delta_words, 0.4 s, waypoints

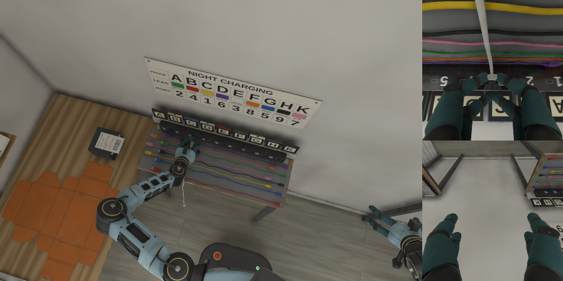R 552 998 93, 16 82 55, -96 0 28, 112, tips 19 -66 131, 19 66 131, -19 66 131, -19 -66 131. L -90 1322 458, 23 54 81, -96 0 28, 9, tips 19 12 130, 19 -13 130, -19 -5 130, -19 5 130. Base. Camera 2227, 0 94 33, 100 0 0

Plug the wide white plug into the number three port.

R right 0 tipaway 0t500500500i500500500m500500500r500500500 L right 4 up 4 away 16 tipnear 1 tipleft 1 close 9t500480490i500536475m500532476r500469476 B500500500
